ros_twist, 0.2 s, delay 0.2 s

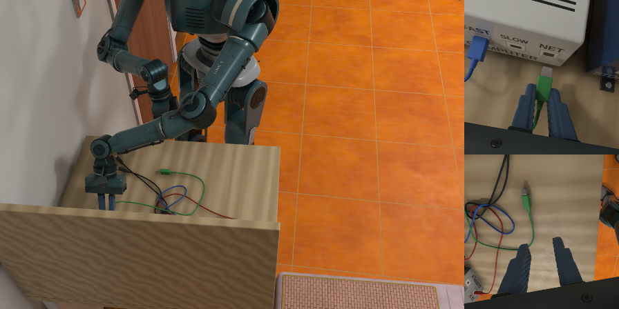R 331 126 967, 8 24 -97, -72 -66 -23, 29. L 628 160 866, 43 35 -83, 62 -78 -1, 16. Base. Camera 969 1038 2162, -45 -45 -77, -69 73 -2

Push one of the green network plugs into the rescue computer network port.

right_twist: {linear: {x: 0.000, y: 0.000, z: 0.000}, angular: {x: 0.00, y: 0.00, z: 0.00}}
right_gripper: {position: 0.029}
left_twist: {linear: {x: 0.037, y: 0.030, z: -0.005}, angular: {x: 0.00, y: 0.00, z: 0.00}}
left_gripper: {position: 0.000}
cmd_vel: {linear: {x: 0.000, y: 0.000}, angular: {z: 0.00}}
